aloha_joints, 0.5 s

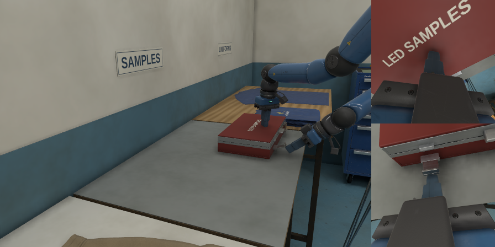R joints -55 -11 85 -52 -53 81, 398 -5 29, 77 -1 -64, -1 -100 0, 0. L joints -37 32 52 1 -79 -8, 523 -124 87, 8 -7 -99, -71 -70 0, 0. Torso joints 798. Base. Camera 287 1129 457, 43 -86 -28, -90 -44 -3
[-0.647, 0.563, 0.914, 0.013, -1.375, -0.146, 0.00, -0.956, -0.199, 1.477, -0.911, -0.921, 1.408, 0.00, 0.798, 0.000, 0.000, 0.000]

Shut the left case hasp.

[-0.646, 0.570, 0.874, 0.015, -1.336, -0.148, 0.00, -0.927, -0.199, 1.519, -0.870, -0.926, 1.339, 0.00, 0.797, 0.000, 0.000, 0.000]
